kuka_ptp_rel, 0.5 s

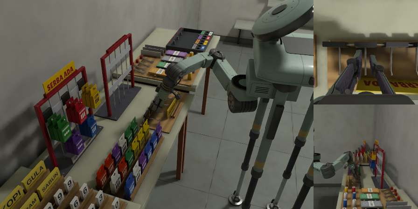R joints 70 95 -73 133 -94 93 -110, 642 -29 819, 34 -4 -94, -12 -99 0, 18. Torso joints 528. Base. Camera 368 1159 1729, 18 -79 -59, -97 -23 0

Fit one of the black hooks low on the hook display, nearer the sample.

PTP_REL {A1 0.29, A2 -1.07, A3 -2.73, A4 0.91, A5 -2.61, A6 -1.27, A7 0.47}
